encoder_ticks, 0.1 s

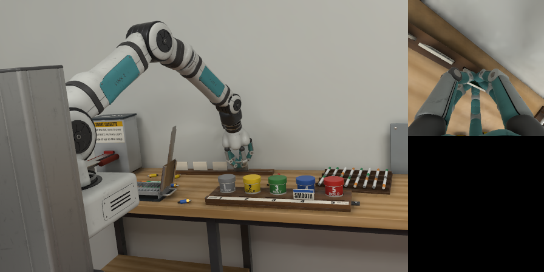R joints 14 53 73 11 33 84, 794 -151 45, 38 1 -93, -25 -96 -12, 9, tips 0 -13 145, 9 -4 143, 8 8 144, -9 10 145, -14 -3 145. Torso joints 683. Base. Camera -590 -599 427, 91 38 -18, 37 -92 -9
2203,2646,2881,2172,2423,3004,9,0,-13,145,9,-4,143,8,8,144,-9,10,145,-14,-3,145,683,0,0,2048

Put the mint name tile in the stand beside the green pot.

2203,2641,2884,2171,2426,3006,0,0,-6,141,3,-1,140,2,2,140,-2,2,139,-3,-1,139,683,0,0,2048
